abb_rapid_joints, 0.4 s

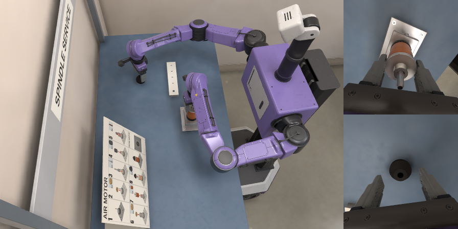R joints 74 42 113 65 -66 -117 -142, 622 -338 51, 1 0 -100, 35 -94 0, 72. L joints 86 12 100 101 -49 -124 -133, 397 -51 121, 0 0 -100, -100 -9 0, 56. Torso joints 721. Base. Camera 622 618 1354, -8 -46 -88, -98 18 0
T_ROB_R: MoveAbsJ [74.2,42.4,112.8,64.9,-66.4,-117.4,-141.8], vmax, fine, tool0;
T_ROB_R: g_MoveTo 71.6;
T_ROB_L: MoveAbsJ [86.4,12.0,100.0,101.2,-48.6,-124.2,-132.8], vmax, fine, tool0;
T_ROB_L: g_MoveTo 55.6;
Set_torso [721.4];
Set_base [0.0,0.0,0.0];

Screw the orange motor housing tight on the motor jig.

T_ROB_R: MoveAbsJ [74.0,42.1,112.7,64.4,-66.8,-117.0,-142.3], vmax, fine, tool0;
T_ROB_L: MoveAbsJ [81.1,10.8,104.5,100.6,-48.4,-131.5,-156.9], vmax, fine, tool0;
T_ROB_L: g_MoveTo 46.0;
Set_torso [723.9];
